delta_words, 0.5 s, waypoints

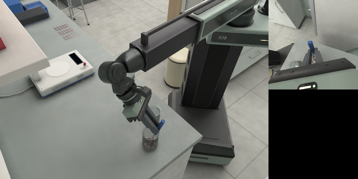R 65 637 429, 53 83 -19, -35 0 -94, 15. Camera 767, -1 72 69, 100 1 0

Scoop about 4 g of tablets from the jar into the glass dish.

R up 2 tipright 1 close 15
